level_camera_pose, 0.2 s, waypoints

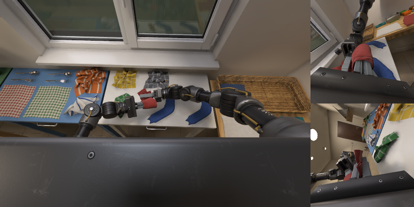R -79 660 367, -99 9 -7, 4 89 44, 4. L -41 643 309, 96 15 25, 10 65 -76, 3. Base. Head 0 64. Camera 1604, 0 90 44, 100 0 0
R480665342401509493504589544004 L490661327596515525510565424003 B500500500 E500500

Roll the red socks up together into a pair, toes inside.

R478669342401510494503573568005 L487668328595519526514549414004 B500500501
